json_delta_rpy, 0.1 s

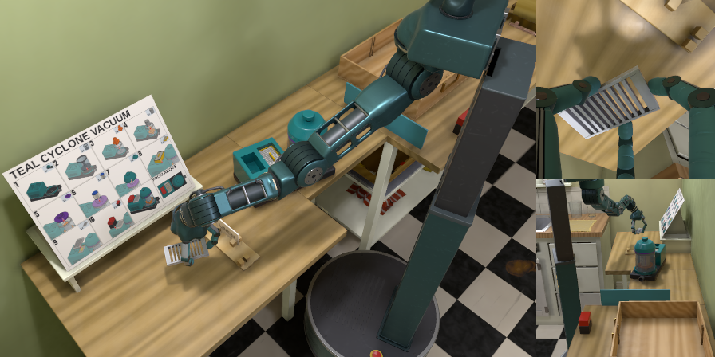R 459 457 974, 0 0 -100, -96 28 0, 61, tips 0 -41 152, 32 18 152, -34 19 152. Base. Camera -47 1025 2096, 30 -59 -75, -89 -45 0

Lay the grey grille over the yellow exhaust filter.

{"arm": {"position": {"x": 0.0, "y": 0.0, "z": 2.8}, "grip": 0.31}}
